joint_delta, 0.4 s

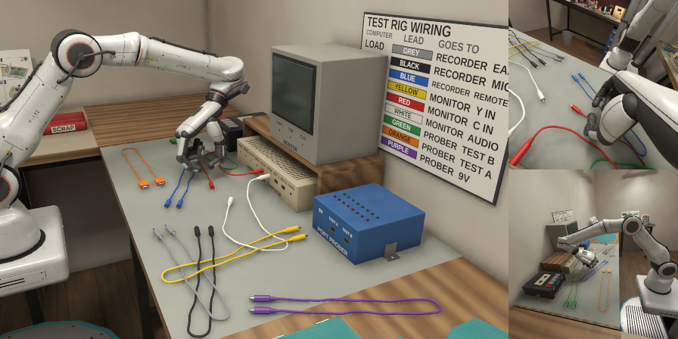R joints -6 35 74 -69 141 134, 569 -40 30, 3 -31 -95, -100 -7 -1, 6, tips 25 47 155, 26 86 157, 9 62 105, -14 57 94, -30 55 85. Torso joints 355. Base. Camera 223 -1093 519, 39 83 -40, 90 -43 0

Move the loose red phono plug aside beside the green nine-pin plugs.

R501500503507491504501t500500500i500500500m500500500r500499499l500500500 B500500500
